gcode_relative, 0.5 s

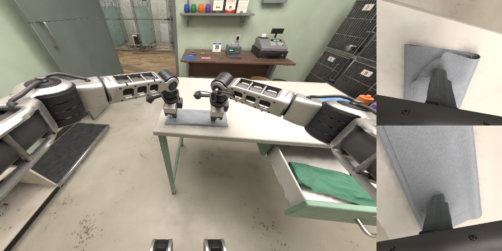R 587 -121 859, 29 -3 -96, 95 -9 29, 0. L 607 66 861, 29 -2 -96, 95 -10 29, 0. Base. Head 0 43. Camera 123 0 1244, 73 0 -68, 0 -100 0

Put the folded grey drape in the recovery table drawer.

T1 G91 G1 X-0.1 Y0.0 Z-1.9
T2 G91 G1 X-5.2 Y5.7 Z-1.9
